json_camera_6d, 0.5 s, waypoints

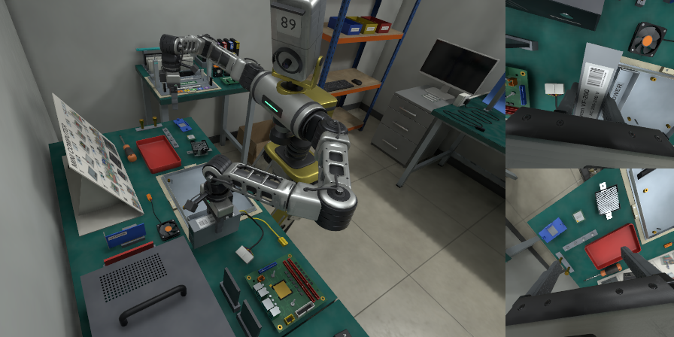R -314 -275 1122, -13 75 64, 29 65 -70, 110. L -112 161 838, -12 76 64, -53 -60 60, 40. Base. Camera 777, 13 -75 -64
{"right": {"position": [-0.314, -0.275, 1.122], "rotation": [0.948, -0.097, 0.302, 0.290, 0.650, -0.702], "gripper": 0.110}, "left": {"position": [-0.112, 0.161, 0.838], "rotation": [-0.837, 0.268, -0.478, -0.533, -0.597, 0.599], "gripper": 0.040}, "base": [0.000, 0.000, 0.000]}

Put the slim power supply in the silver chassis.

{"right": {"position": [-0.314, -0.275, 1.122], "rotation": [0.948, -0.097, 0.303, 0.290, 0.650, -0.702], "gripper": 0.110}, "left": {"position": [-0.121, 0.089, 0.880], "rotation": [-0.837, 0.268, -0.477, -0.533, -0.598, 0.599], "gripper": 0.000}, "base": [0.000, 0.000, 0.000]}
